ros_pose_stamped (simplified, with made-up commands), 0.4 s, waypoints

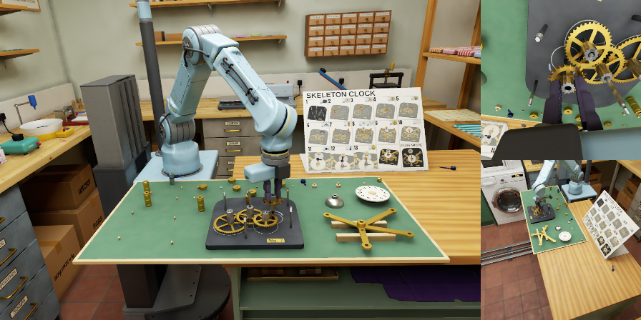R 406 -440 97, 0 0 -100, -89 -46 0, 17. Base. Camera 363 -1150 482, -6 92 -38, 100 4 -5
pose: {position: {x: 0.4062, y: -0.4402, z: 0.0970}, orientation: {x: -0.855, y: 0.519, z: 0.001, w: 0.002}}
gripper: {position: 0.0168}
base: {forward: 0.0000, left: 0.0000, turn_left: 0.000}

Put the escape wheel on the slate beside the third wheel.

pose: {position: {x: 0.4063, y: -0.4402, z: 0.0865}, orientation: {x: -0.855, y: 0.519, z: 0.002, w: 0.001}}
gripper: {position: 0.0000}
base: {forward: 0.0000, left: 0.0000, turn_left: -0.001}
